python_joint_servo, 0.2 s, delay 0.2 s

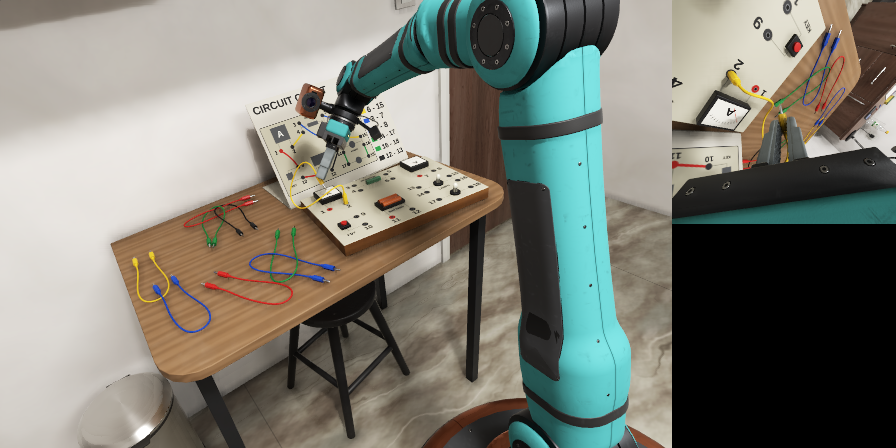R joints -11 10 101 37 84 -70, 661 253 890, -30 56 -77, -87 17 46, 10. Base. Camera -236 316 1298, 85 -7 -52, -17 -97 -15
arm.servo_j([-0.190, 0.174, 1.758, 0.653, 1.473, -1.218])
arm.gripper.move(0.010)
base.move(0.000, 0.000, 0.000)

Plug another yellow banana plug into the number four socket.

arm.servo_j([-0.081, 0.258, 1.674, 0.639, 1.621, -1.974])
arm.gripper.move(0.000)
